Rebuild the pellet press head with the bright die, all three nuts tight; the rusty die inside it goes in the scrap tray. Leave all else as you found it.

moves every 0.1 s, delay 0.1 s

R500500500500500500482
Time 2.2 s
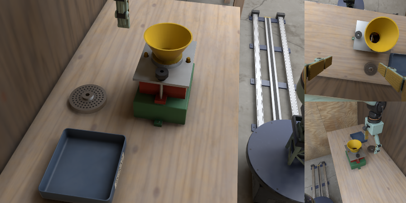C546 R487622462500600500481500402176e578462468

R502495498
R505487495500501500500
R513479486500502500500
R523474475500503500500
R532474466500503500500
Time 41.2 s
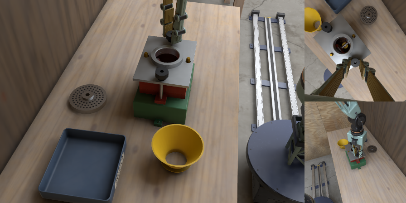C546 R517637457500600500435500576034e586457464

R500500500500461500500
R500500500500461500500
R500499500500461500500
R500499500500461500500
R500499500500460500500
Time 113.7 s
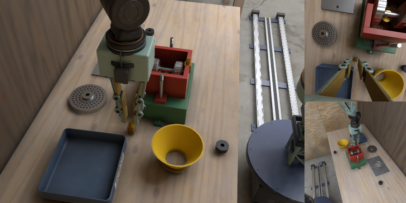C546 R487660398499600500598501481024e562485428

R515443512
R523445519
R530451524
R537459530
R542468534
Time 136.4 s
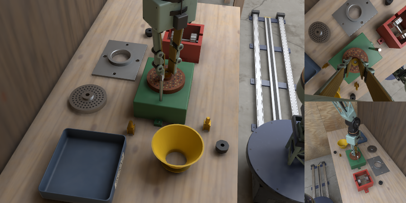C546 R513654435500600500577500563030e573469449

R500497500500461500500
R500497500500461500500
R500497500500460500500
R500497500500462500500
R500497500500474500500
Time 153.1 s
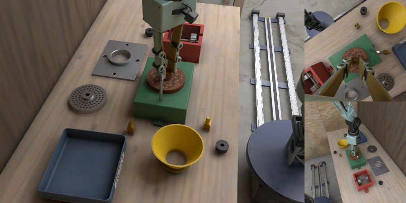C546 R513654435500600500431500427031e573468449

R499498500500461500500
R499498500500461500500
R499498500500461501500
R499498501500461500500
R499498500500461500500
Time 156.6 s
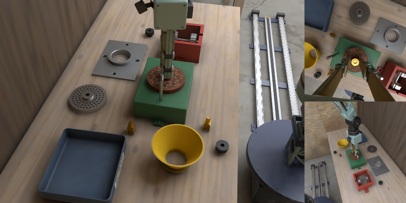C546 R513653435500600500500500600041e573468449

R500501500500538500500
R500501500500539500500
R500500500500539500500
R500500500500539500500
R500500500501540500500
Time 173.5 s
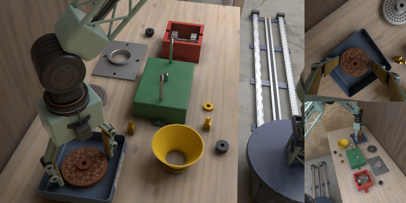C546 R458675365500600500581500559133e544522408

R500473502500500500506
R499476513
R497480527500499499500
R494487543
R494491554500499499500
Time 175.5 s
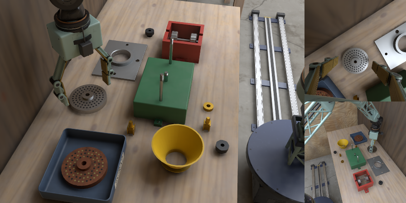C546 R450673431500600500578500563139e537510447

R501516500
R500518500
R500513500
R500507500
hold
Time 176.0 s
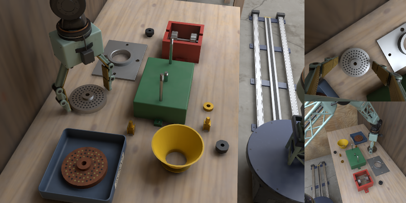C546 R450680431500600500578500563139e535515446

hold
R500499500500500500466
hold
hold
hold
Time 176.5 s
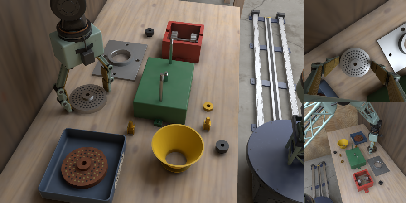C546 R451680431500600500578500563120e535515446

hold
hold
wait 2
R500493500
R502485500
R509472500
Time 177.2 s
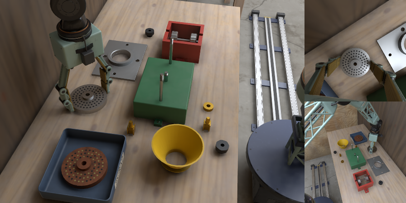C546 R451679431500600500578500563119e536513447

R518463501
R527456502
R534457503
R538461503
R540465503
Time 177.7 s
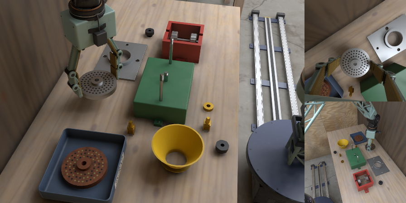C546 R464661432498600500578502563119e550491448

R541467503
R542469503
R544472502
R545474502
R547477503
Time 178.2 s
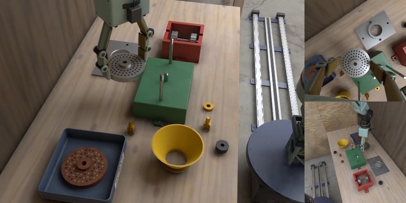C546 R487646433498600500578502563119e568472450

R547482503
R544492503
R538501503
R527512502
R517518501
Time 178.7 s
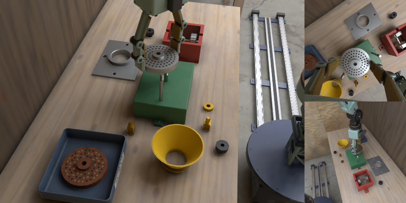C546 R510643435498600500578501563119e579463451

R508519501
R503512501
R501503500
R500498500
hold
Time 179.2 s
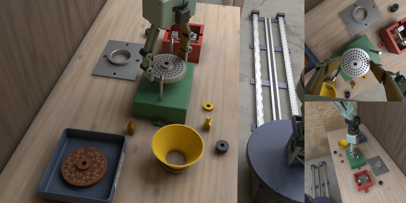C546 R513652435500600500578500563119e574467449

R500496500
hold
R500499500
R501502500
R501504500
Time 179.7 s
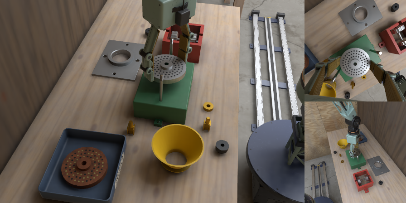C546 R513653435500600500578500563119e573468449

R501503500
R500500500
hold
hold
hold
R500501500
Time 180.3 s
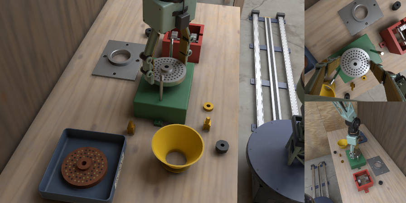C546 R513655435500600500578500563119e572469449

R500507500
R500512500
R501512500
R500509500
R500505500
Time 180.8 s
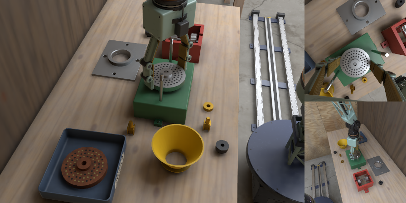C546 R513661435500600500578500563119e567473448

hold
R500498500
hold
hold
R500502500500500500513
hold
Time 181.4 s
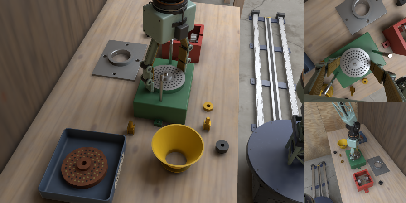C546 R513663435500600500578500563119e567474448

hold
hold
hold
hold
R500490500
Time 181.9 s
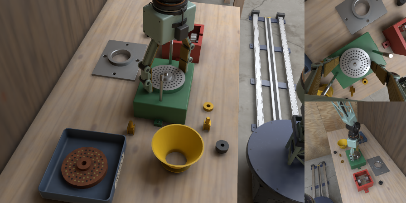C546 R513663435500600500578500563133e567474448

R500478500
R501466500500497500500
R501460499500493500460
R503454498500488499460
R507452498500484499460
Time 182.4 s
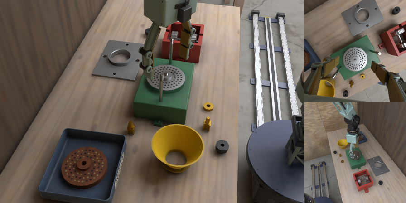C546 R513644435499600500571501570126e580463450

R512456496500483499460
R519462493500483499460
R527479489500484499460
R532498487500485499464
R533518486500484499500
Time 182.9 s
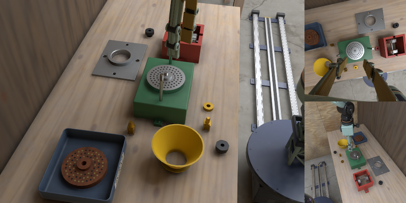C546 R525629431499600500546501589055e596452451

R533530487500482499500
R530537489500482498500
R527540490500482498500
R523542491500482499500
R520543492499483500500
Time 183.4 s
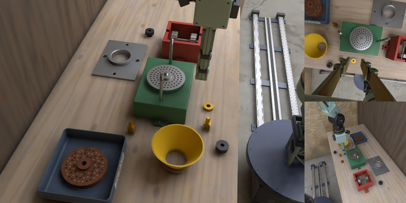C546 R541649425500600501513499599048e589458441

R517544494499483500500
R514543495499484499500
R509534496499489499500
R504523499500495500500
R501510500
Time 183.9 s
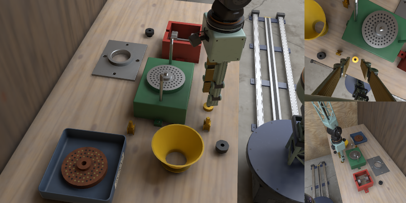C546 R547669422500600501489499599048e575471433

R500503500
hold
hold
R500505500
R501510501
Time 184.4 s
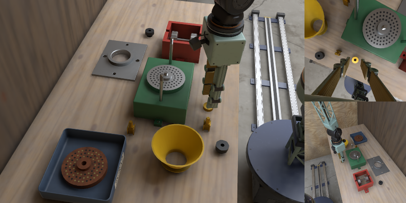C546 R547671422500600500490500599048e574472433

R500516501
R500517500
R500514500
R501509500
hold
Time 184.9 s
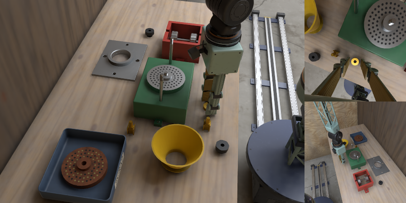C546 R547678423500600501490500599048e568478430

hold
hold
R500500500499500500468
hold
R500500501500500500500
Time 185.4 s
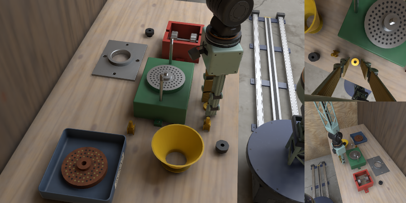C546 R547679423500600500490500599048e568478431

R500500500
hold
hold
hold
hold
hold
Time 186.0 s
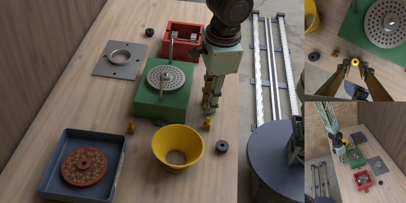C546 R547679423500600500490500599030e568478431

hold
R500489500
R499476500
R495460502500501500500
R487450505500502499500
R477445509500502499500
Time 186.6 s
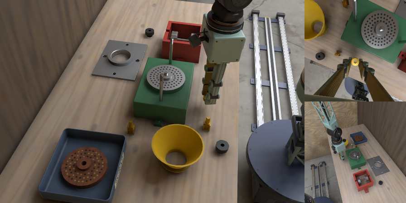C546 R544663424500600500491500600030e579466437

R466449512500503499500
R455461517501503499500
R447473519501503500500
R447491519
R453504518501502502500
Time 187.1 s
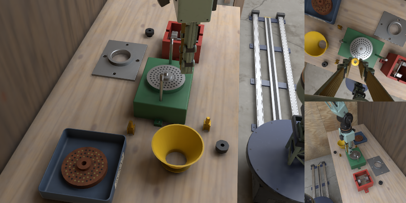C546 R521644432502600499496501600030e582461449

R469514512
R487517505
R496512501
hold
hold
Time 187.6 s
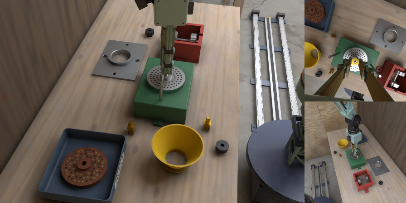C546 R513650435500600500497500600030e576466450

R501503500
R502506500
R501507500
R501507500
R500506500
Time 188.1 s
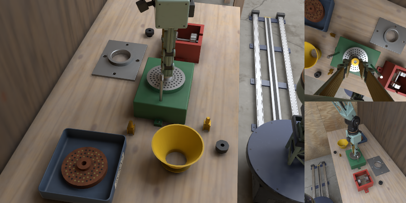C546 R513652435500600500497500600030e574467449

R500505500
R500503500
hold
hold
R499503500500517500500
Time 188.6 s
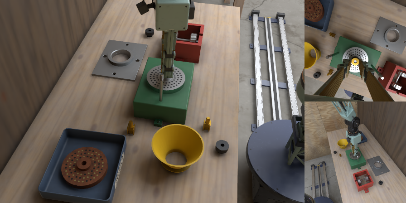C546 R513653435500600500497500600030e573468449

R499503500500534500500
R498503500500539500500
R498503500500540500500
R498503500500540500500
R499503501500540500500
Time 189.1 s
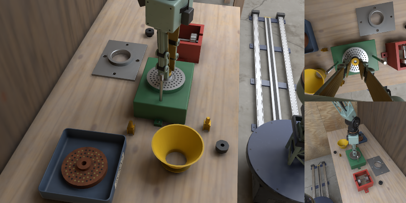C546 R513653435501600500562499579030e573468449

R499503501500540501500
R499503501500540501500
R499502501500540500500
R499502501500540500500
R499502501500540500500
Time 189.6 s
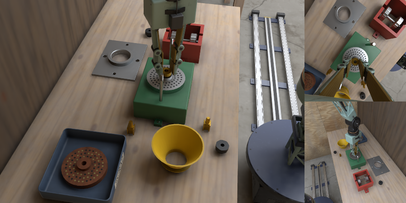C546 R513653435500600500599500515030e573468449

R500502501500540500500
R500502501500540500500
R500502501501540500500
R500502501501540500500
R500502501500540500500
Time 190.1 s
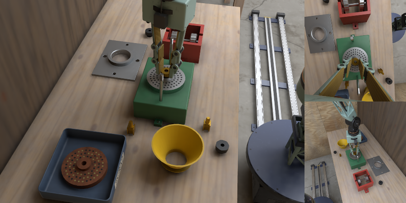C546 R513653435500600500582500443030e573468449

R501502501500539500500
R501502501500540500500
R501502501500540500500
R501502501500540500500
R501502500500540500500
